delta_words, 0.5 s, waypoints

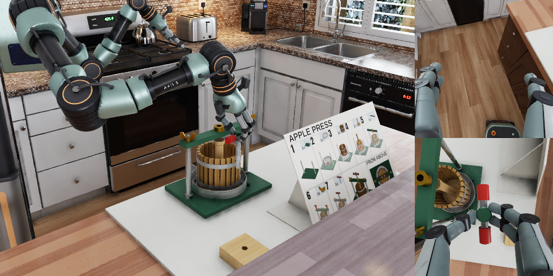R 81 465 1053, 25 92 30, 75 1 -66, 16, tips 0 -18 145, 12 15 146, -12 14 146. L -125 380 1782, 62 74 26, 36 3 -93, 126, tips 0 75 145, 12 -74 147, -12 -74 147. Base. Camera 746, 0 42 91, 100 0 0

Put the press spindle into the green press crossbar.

R left 21 up 61 away 104 ccw 4 close 14t500510496i500492497m500492497 L away 1 tipaway 0i500500500m500500500 B500500500
